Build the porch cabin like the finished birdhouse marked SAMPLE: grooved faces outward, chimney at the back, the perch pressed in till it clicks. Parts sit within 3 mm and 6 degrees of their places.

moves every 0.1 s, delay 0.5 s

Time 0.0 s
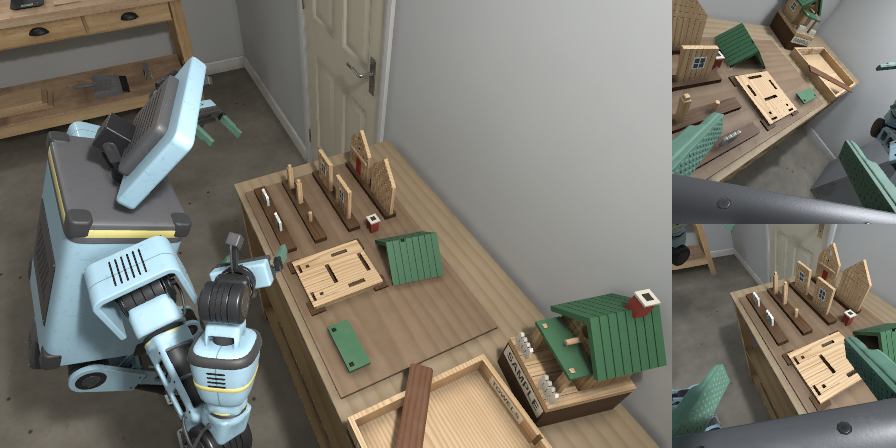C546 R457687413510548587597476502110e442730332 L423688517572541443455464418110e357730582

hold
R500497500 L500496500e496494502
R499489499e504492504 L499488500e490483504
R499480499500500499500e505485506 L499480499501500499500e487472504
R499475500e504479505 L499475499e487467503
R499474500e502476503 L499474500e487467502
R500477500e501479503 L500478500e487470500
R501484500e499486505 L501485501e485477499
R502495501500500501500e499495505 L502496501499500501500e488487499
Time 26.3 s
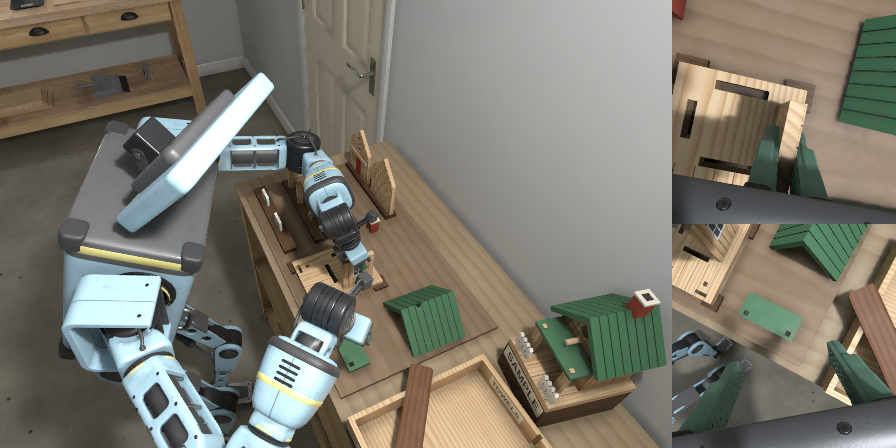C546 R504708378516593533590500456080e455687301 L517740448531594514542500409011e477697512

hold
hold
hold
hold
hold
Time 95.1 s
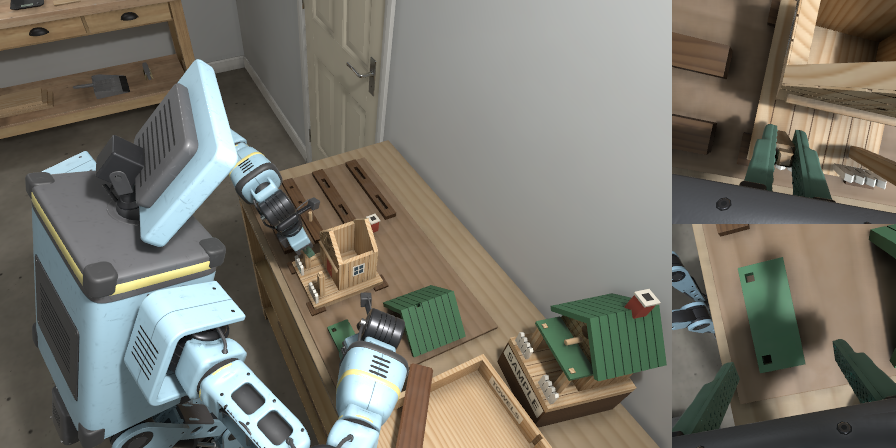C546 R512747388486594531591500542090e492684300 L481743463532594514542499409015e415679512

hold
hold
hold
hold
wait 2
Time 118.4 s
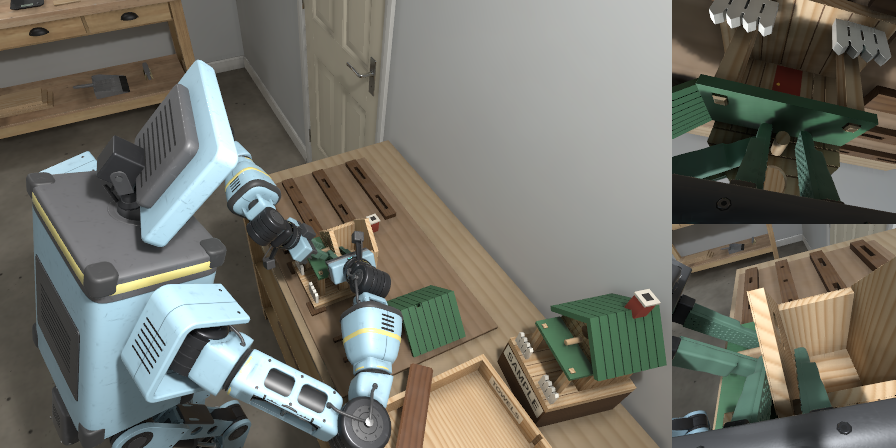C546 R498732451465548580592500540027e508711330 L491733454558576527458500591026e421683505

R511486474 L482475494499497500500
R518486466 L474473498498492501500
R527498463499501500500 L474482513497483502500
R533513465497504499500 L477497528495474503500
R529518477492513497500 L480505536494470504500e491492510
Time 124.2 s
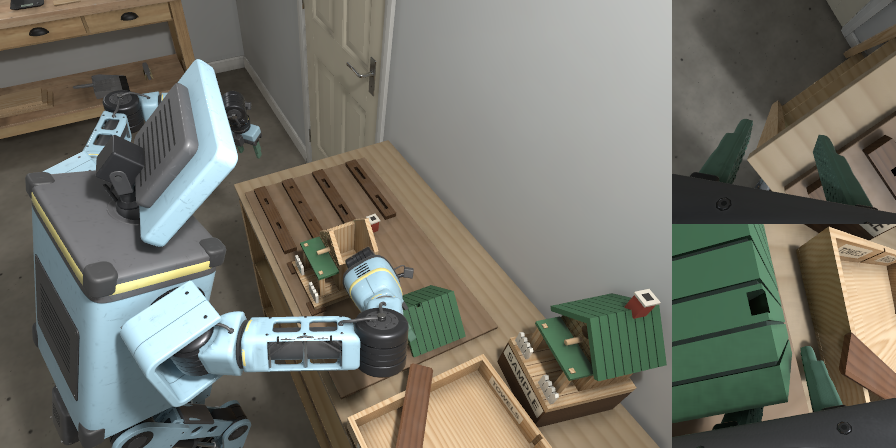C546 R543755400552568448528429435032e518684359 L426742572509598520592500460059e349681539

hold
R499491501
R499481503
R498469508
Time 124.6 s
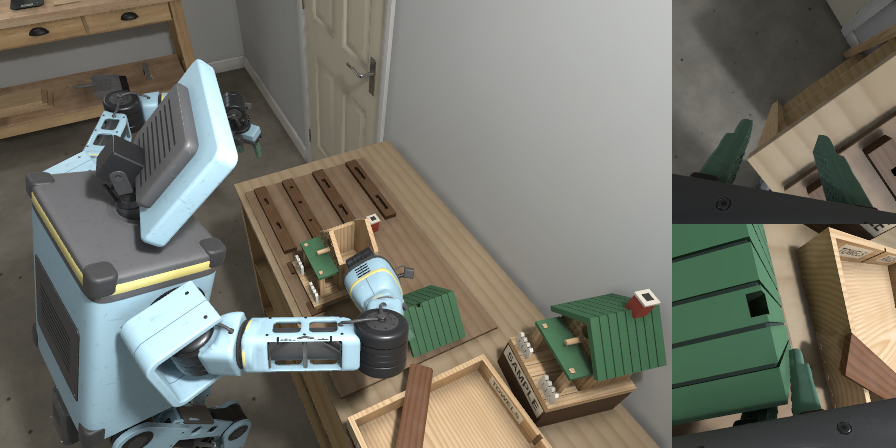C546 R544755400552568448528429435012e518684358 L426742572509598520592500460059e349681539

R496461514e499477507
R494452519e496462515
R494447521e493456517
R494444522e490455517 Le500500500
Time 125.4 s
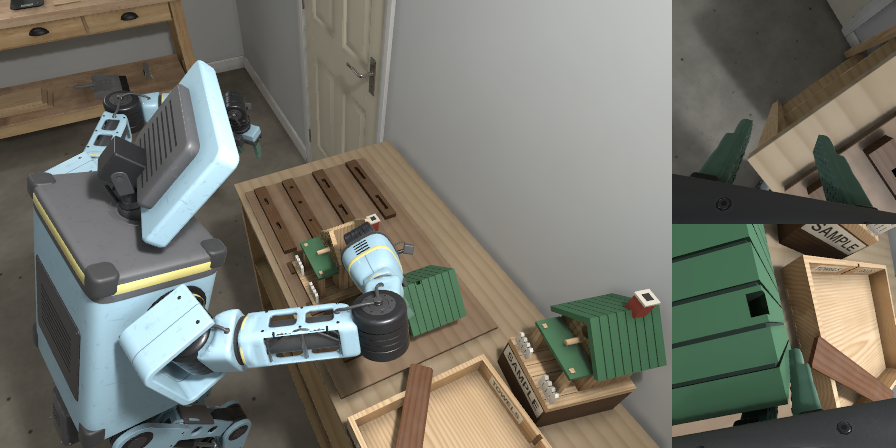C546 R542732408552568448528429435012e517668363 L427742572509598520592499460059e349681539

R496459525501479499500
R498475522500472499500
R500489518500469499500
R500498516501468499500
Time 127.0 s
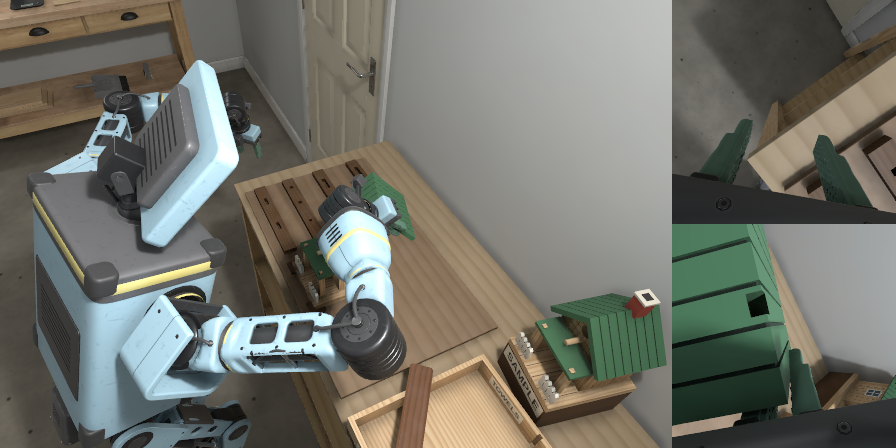C546 R536698440560568542569430515012e510655340 L426742572509598520592500460059e349681539

R492499512501470500500
R492499511501470500500e507520504
R492500510501469500500e510526511
R491500509500468500500
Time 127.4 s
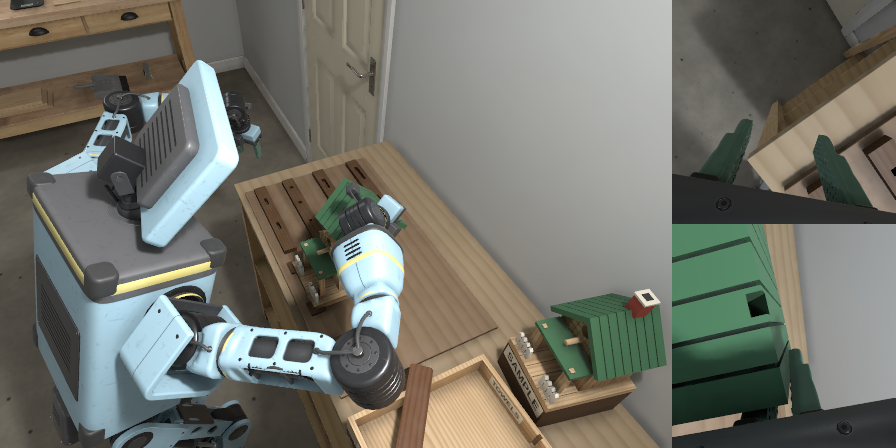C546 R533698446533569565554430546012e510660333 L426742572509598520592500460059e349681539

R490500509500467500500
R490499509500467500500
R490500508500467501500
R490503513500468501500
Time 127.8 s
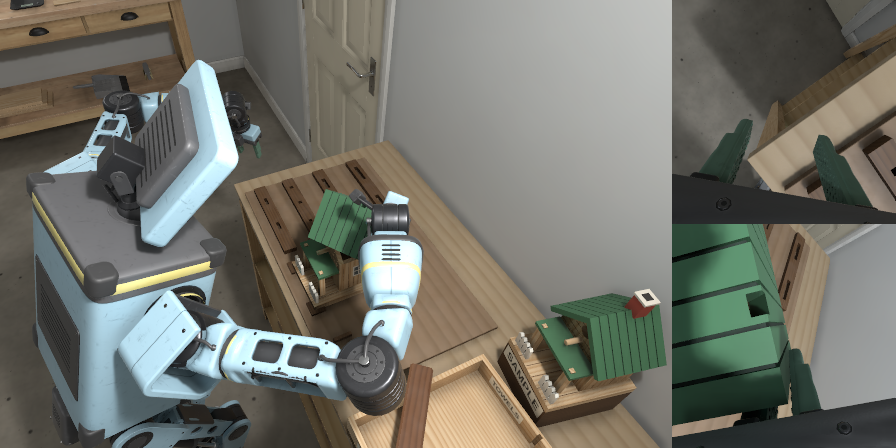C546 R530698450506568573533430563012e512665334 L426742572509598520592500460059e349681539

R488509520500470500500
R487519531500477500500e500505555
R486527541500488500500
R488531541500496500500
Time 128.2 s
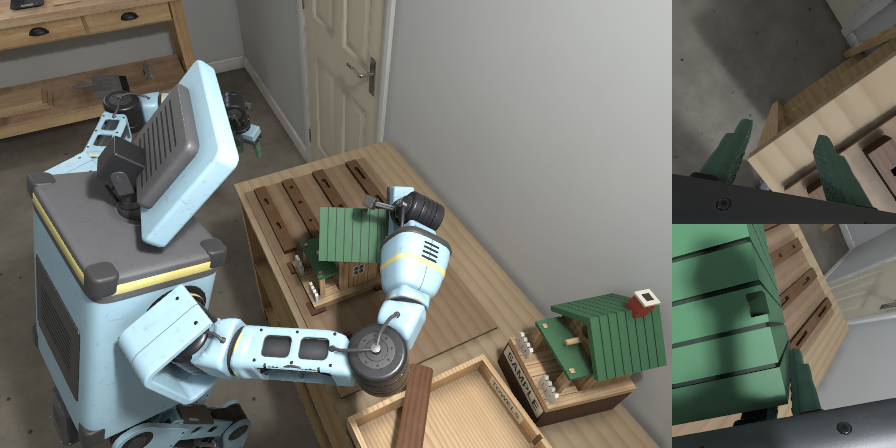C546 R526698455466568565495430571012e517672347 L426742572509598520592500460059e349681539

R490531534
R495527522500500500500
R498522510
R500513503
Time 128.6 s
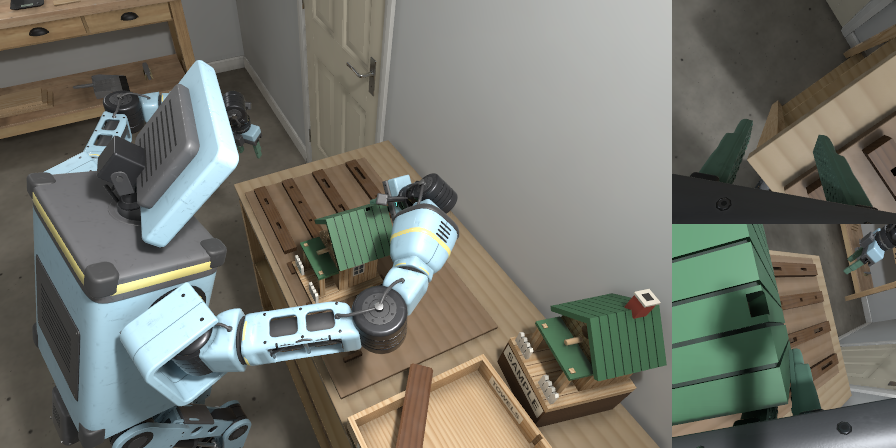C546 R522703465447567551473429565012e518675364 L427742572509598520592500460059e349681539

hold
hold
hold
hold
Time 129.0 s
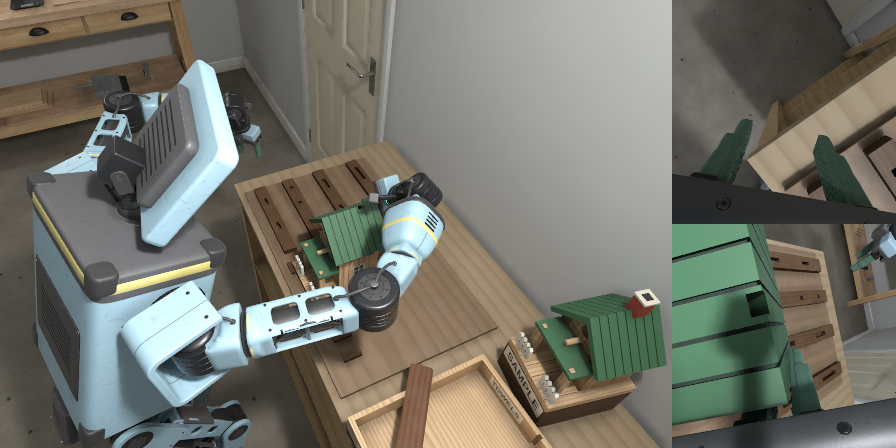C546 R518717478446567550472429564012e516682379 L426742572509598520592500460059e349681539

R500500499
R500502499498500501500
R500503500
R500504500499500500500
R500504500
R500504499499500500500
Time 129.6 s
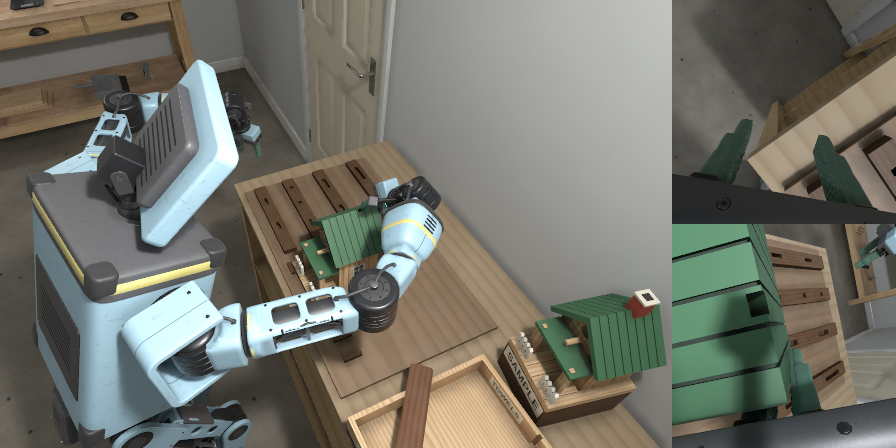C546 R518718478446567550472429564012e516682379 L426742572509598520592500460059e349681539

R500504500
R500505500
R500505500
R500504499
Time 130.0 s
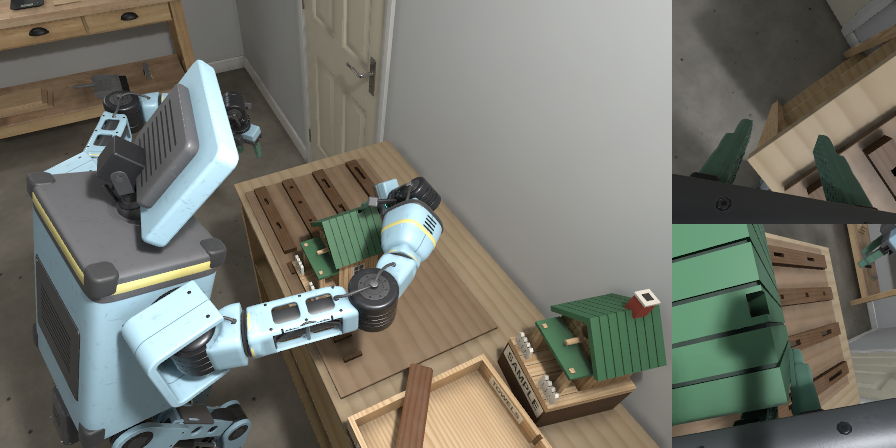C546 R518720478446568550472430565012e516682380 L426742572509598520592500460059e349681539

R500504499
R500505500
R500505500
R500505500
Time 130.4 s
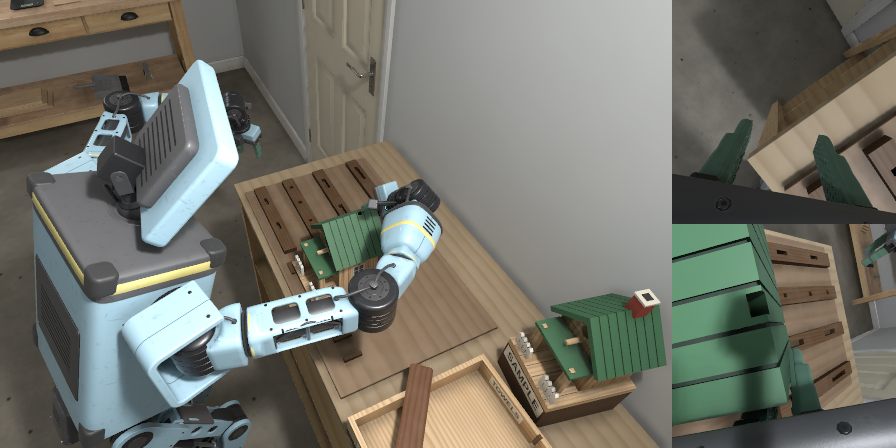C546 R518722478446568549471430566012e516684380 L426742572509598520592500460059e349681539

R500505499
R500505499
R500504500
hold
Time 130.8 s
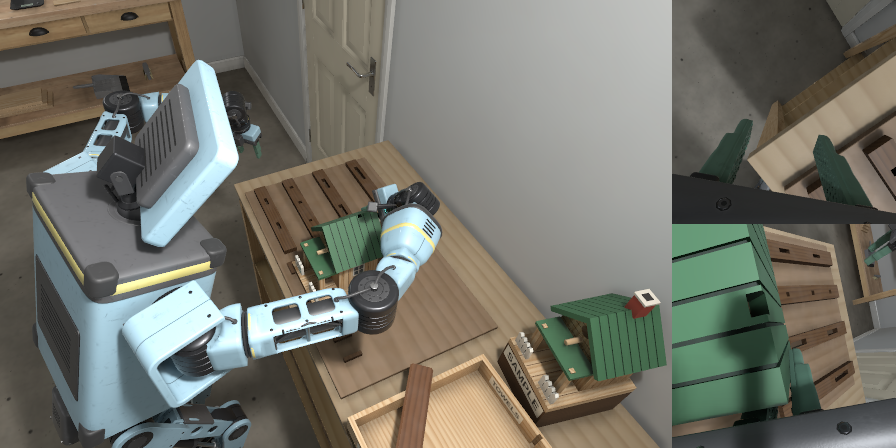C546 R518724478446568549472430566012e516685380 L426742572509598520592500460059e349681539

hold
R500500499
hold
hold
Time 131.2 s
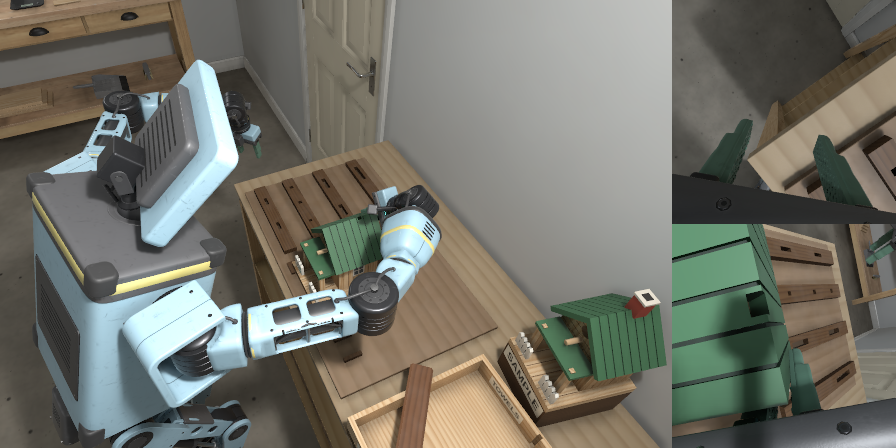C546 R518726478446568549472430565012e516686380 L426742572509598520592500460059e349681539

hold
hold
R501500500
R501500500500500500516
R500500499
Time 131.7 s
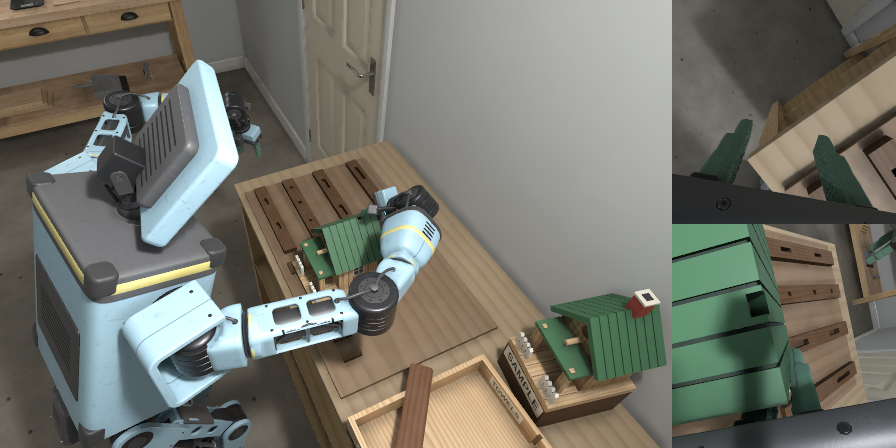C546 R518726478446568549472430565012e516686380 L426742572509598520592500460059e349681539

hold
R500500500
hold
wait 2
R506494496
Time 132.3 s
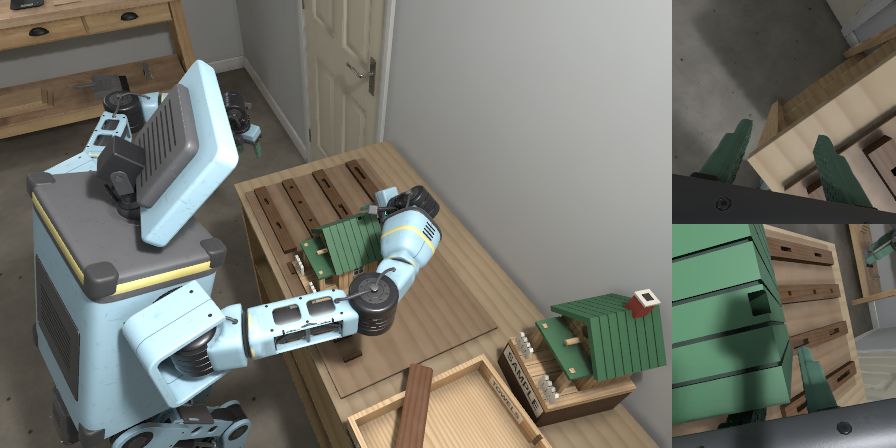C546 R518726477446568550472430565028e516686380 L426742572509598520592500460059e349681539

R513486492
R522475488
R525468484
R520466475
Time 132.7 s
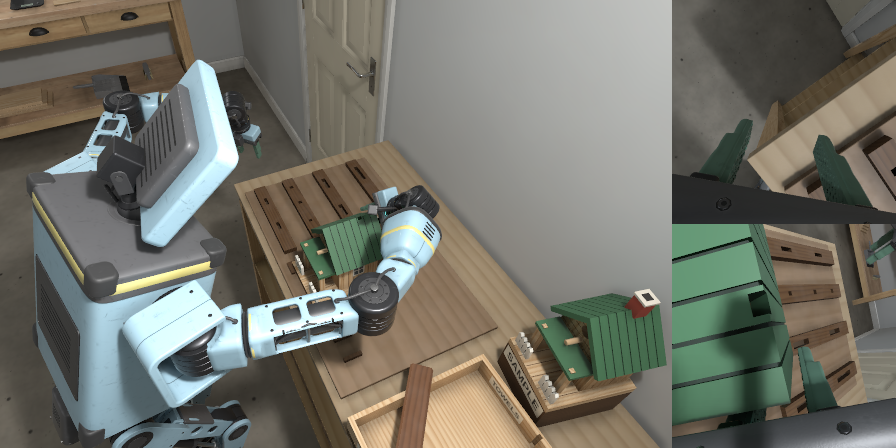C546 R518726478446568549472430565028e516686380 L426742572509598520592500460059e349681539

R513470466
R510482454
R510495446e505497450
R511506446
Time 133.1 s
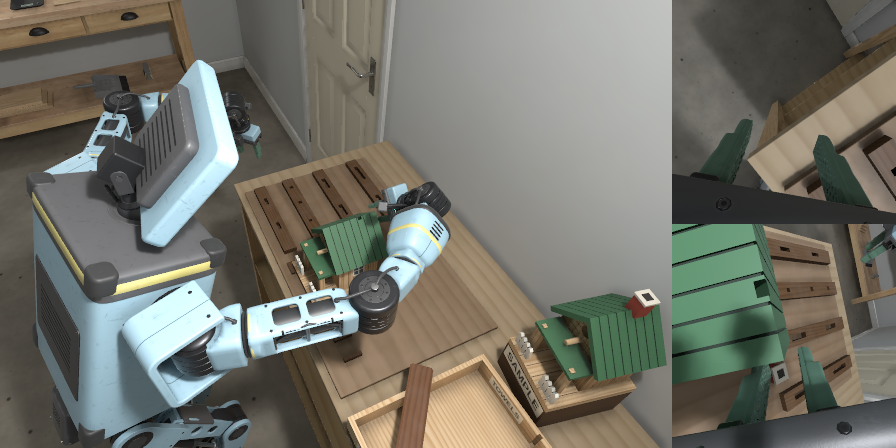C546 R525718474446568550472430565028e516684379 L426742572509598520592500460059e349681539

R509510452
R506512464
R504510476
R502506489
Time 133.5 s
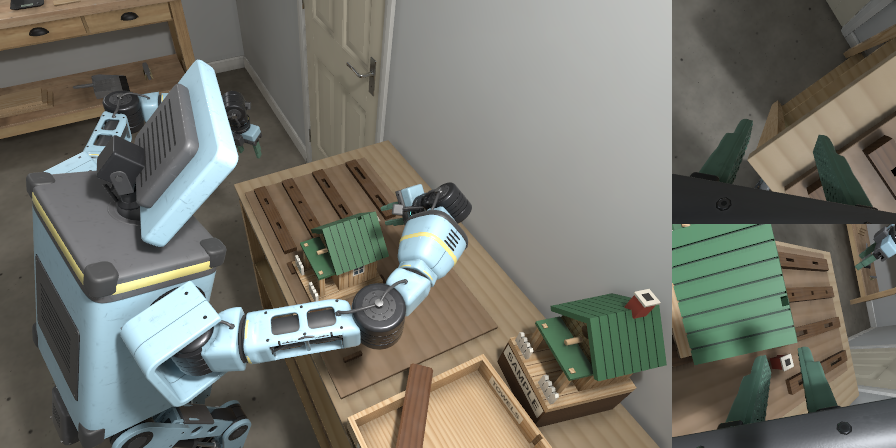C546 R531708454446568550472430566028e518679363 L426742572509598520592499460059e349681539

R501502497
hold
hold
R500500500
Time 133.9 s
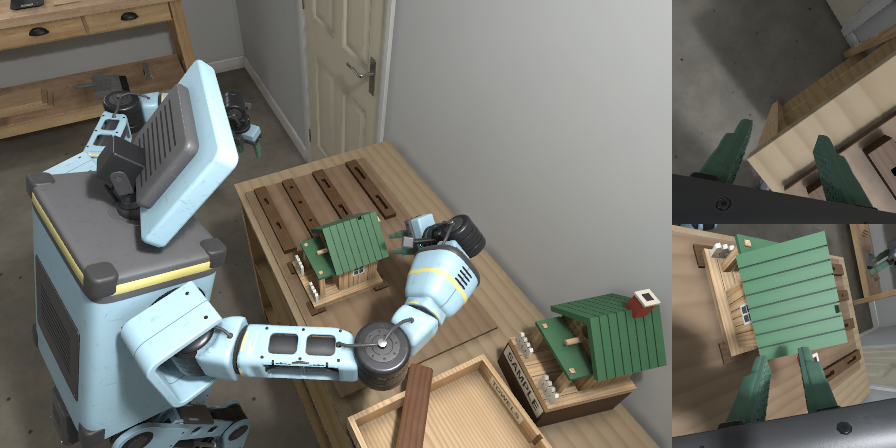C546 R534713438446568550472430565028e518681349 L426742572509598520592500460059e349681539

hold
B500500494
B500500483
B499501470
B498501458
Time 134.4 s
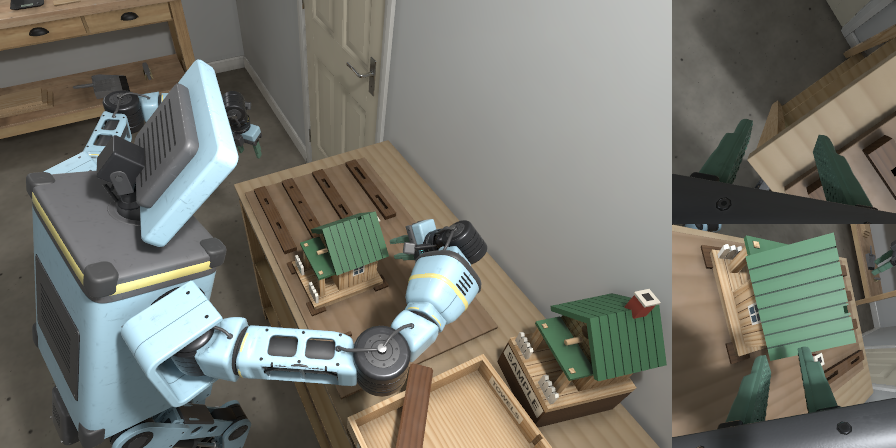C546 R534713437446568549472430566028e517681348 L426742572509598520592500460059e349681539

B498501448
B499501439
B498501432
B498501426
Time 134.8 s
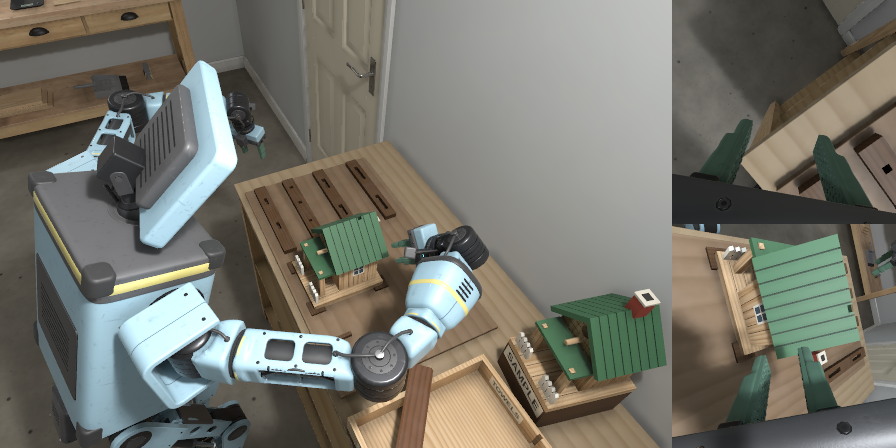C546 R536713430448568552475430567028e515681342 L434742570510598519590499456059e355681541

B498501423
B498501422
B498501424
B498501426
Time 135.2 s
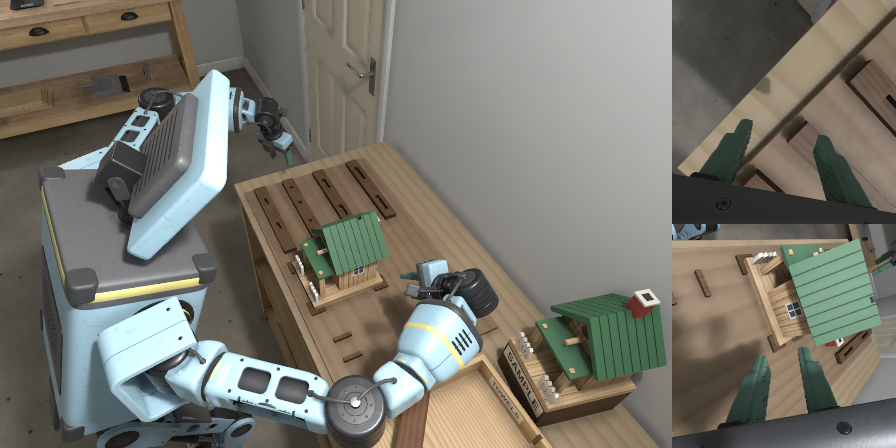C546 R538713407457568559485430570028e506681326 L458742560513598517582499443059e372681543

B498501431
B498501438
B498501447
B499501457
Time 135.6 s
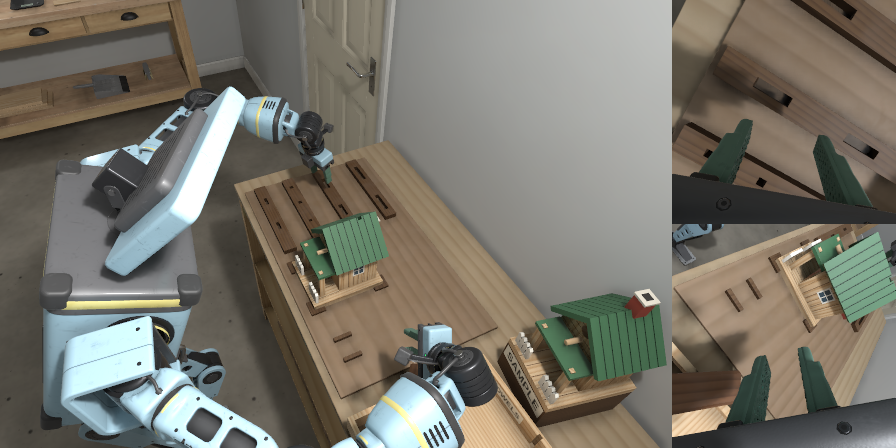C546 R533713367473568568504430571028e479681294 L496742535517598514565500424059e412681540

B499501468
B500500480
hold
hold
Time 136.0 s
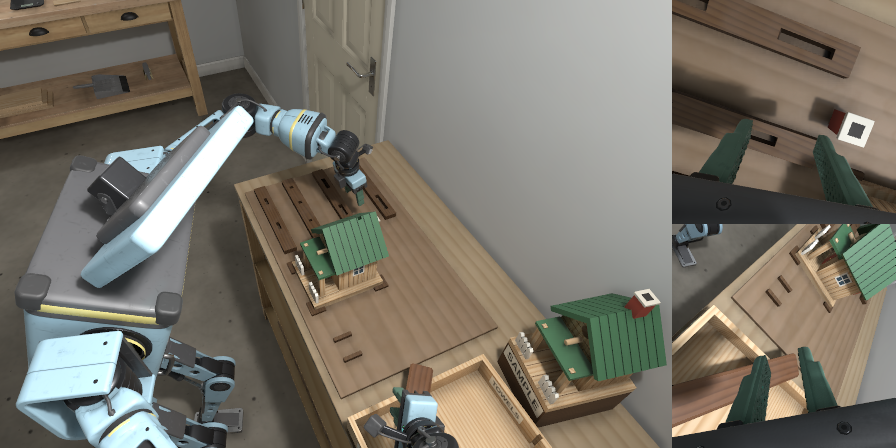C546 R525713341485568572516430569028e462681281 L517742514519598511551500414059e432681534

hold
hold
hold
hold
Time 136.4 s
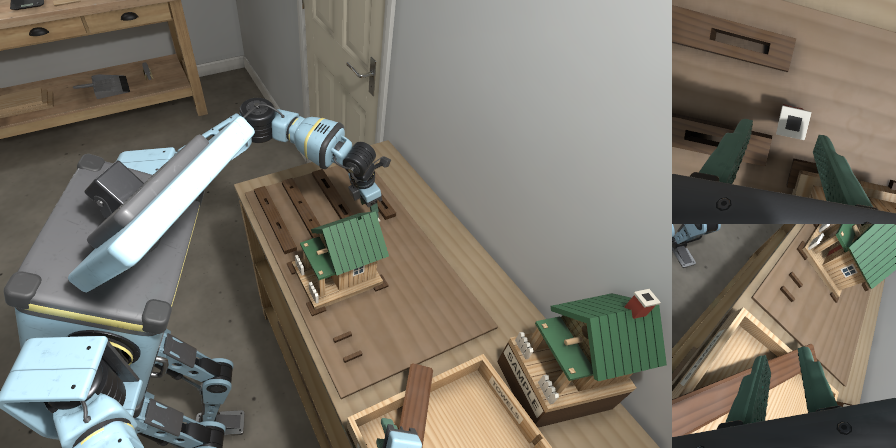C546 R519713329491568573522430568028e448681273 L526742502520598509543500410059e446681528

L502506498
L505514496500500500496
L507521496
L506524497500500500493
L505521499
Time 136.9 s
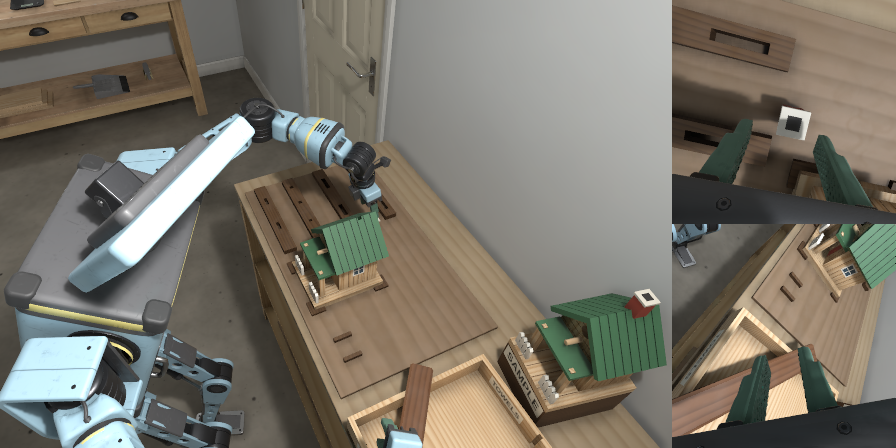C546 R519713330491568573521430568028e449681273 L526742502520598509543500410059e446681528

L503516501
L501508501
L500503500
hold
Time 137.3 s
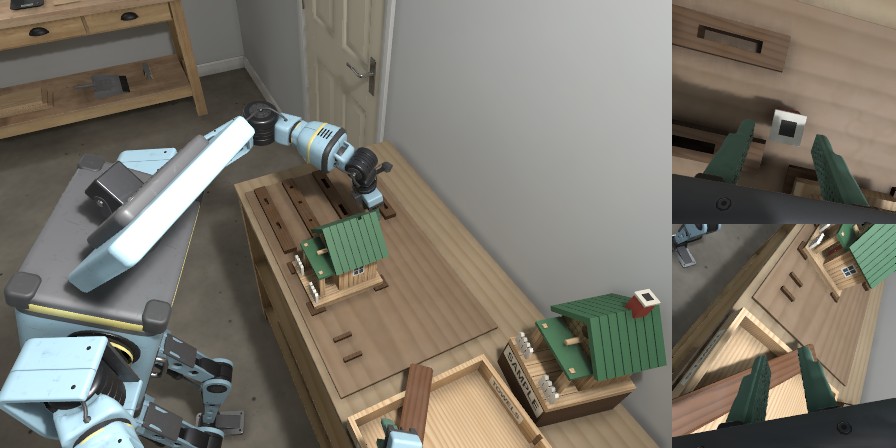C546 R519713330491568573521430568028e449681273 L528749501520598509543500410049e449684526

hold
L500500500500500500460
L500500500500500500460
L500500500500500500460
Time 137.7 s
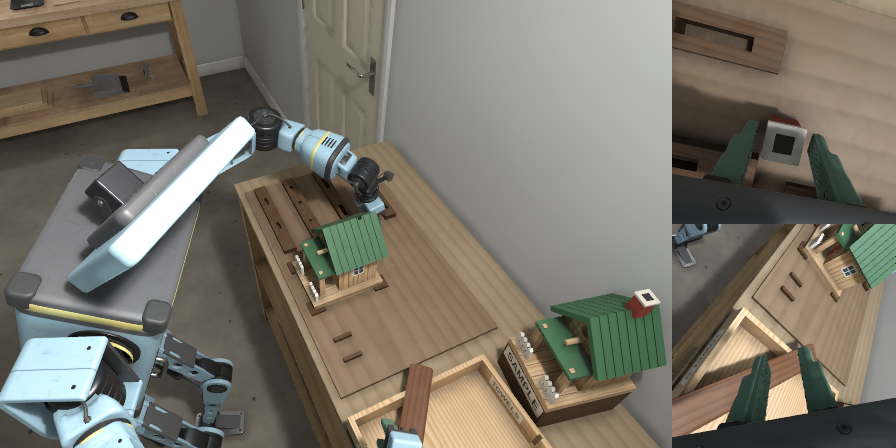C546 R519713330491568573521430568028e449681273 L529754501520598509543500410048e449686525

L500500500500500500467
hold
hold
hold
hold
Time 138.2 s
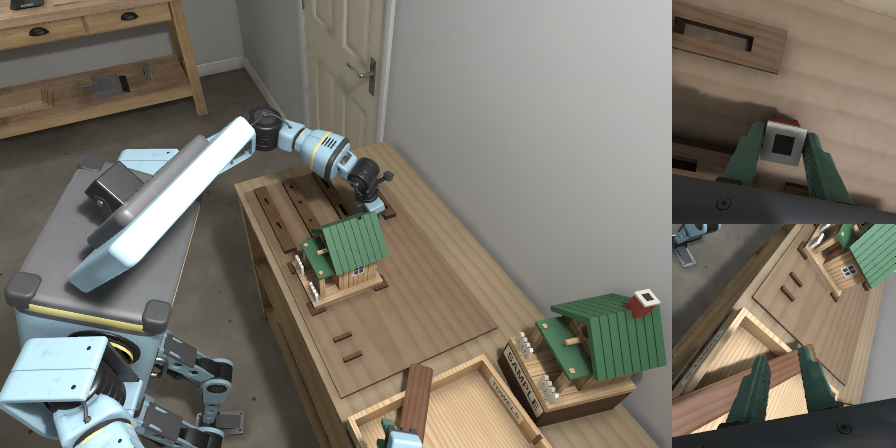C546 R519713330491568573521430568028e449681273 L529754501520598509543500410032e449686525

L500491500
L500481499
L500469498
L500460498
L499450497e497479501
L499445496e499477499
L499443496e499479498
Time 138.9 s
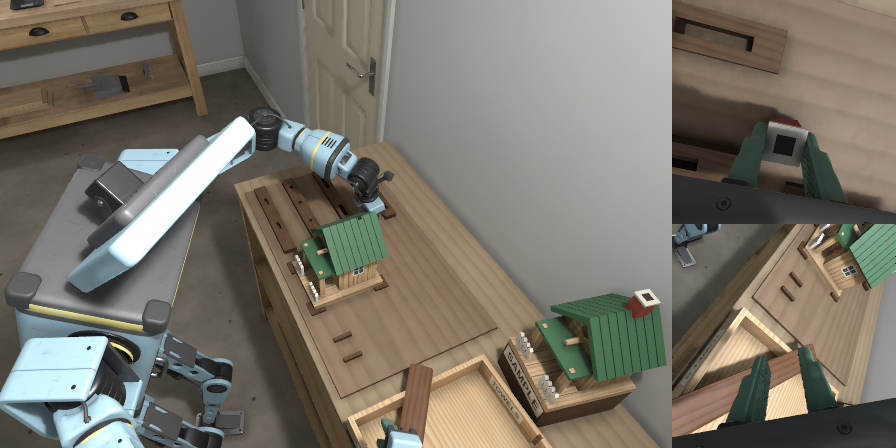C546 R519713330491568573521430568028e449681273 L529752501520598509543499410032e449685526

L499443496e501480496
L499441496e502477494
L499443494e503477491
L498444491500501500500e505475489
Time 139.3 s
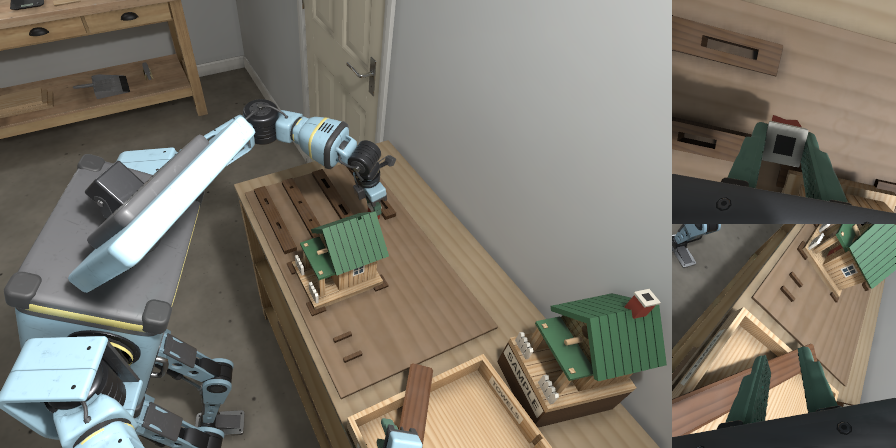C546 R519713330491568573521430568028e449681273 L528733500520598509543499410032e448677526

L495449485
L489466470
L484483454
L481496447
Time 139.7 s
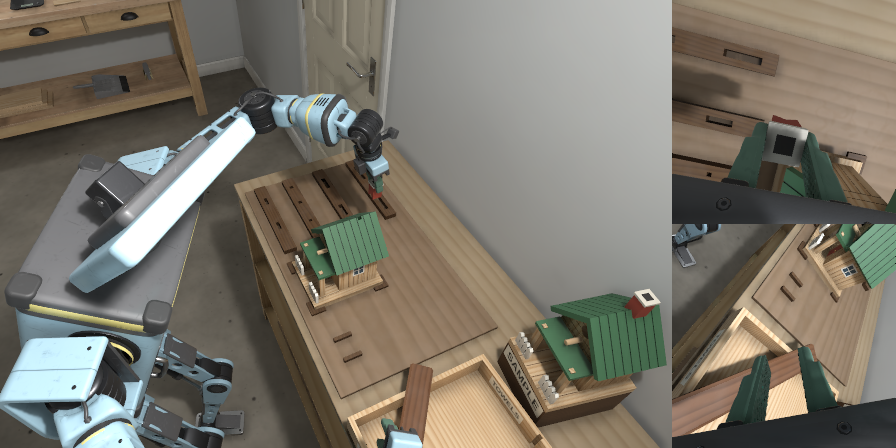C546 R519713330491568573521430568028e449681273 L528708498520598509543499410032e449667524

L481501447
L484510455
L487518465500501501500
L492521479
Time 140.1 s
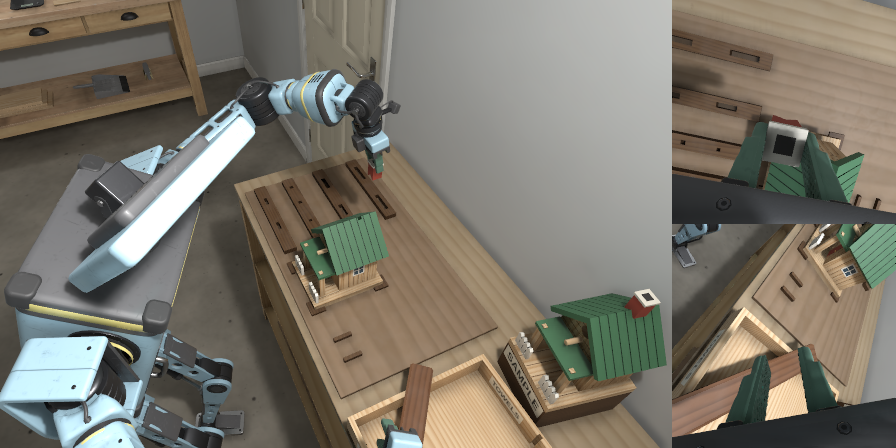C546 R519713330491568573521430568028e449681273 L524690488520598508542499409032e451660519

L497518491e500503501
L499511498499500500500
hold
hold
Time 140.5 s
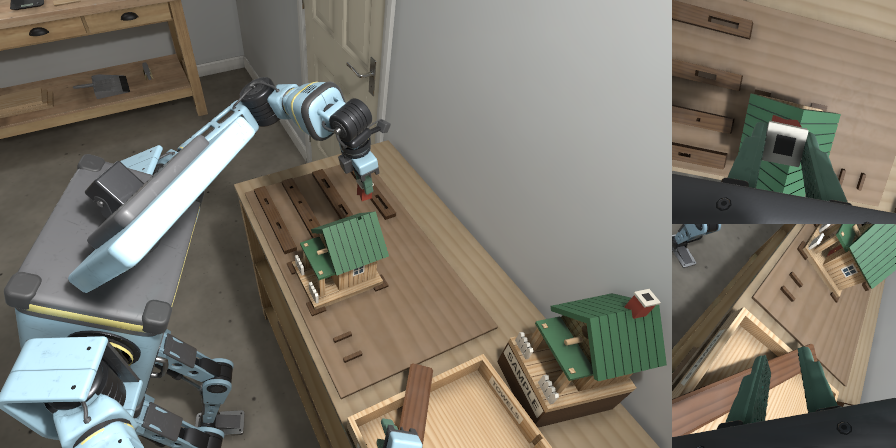C546 R519713330491568573521430568028e449681273 L516692468520598509542500409032e454659515

hold
hold
L500502499
L500504498
